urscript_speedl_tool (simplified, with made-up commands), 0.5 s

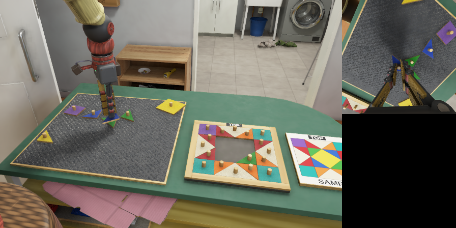R -209 492 773, -1 100 0, -44 -1 90, 11. Camera 1430, -1 55 84, 100 1 0

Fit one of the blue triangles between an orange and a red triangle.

speedl(in_tool([-0.220, -0.177, 0.001, -0.01, 0.00, -0.55]), a=5)
rq_move(238)
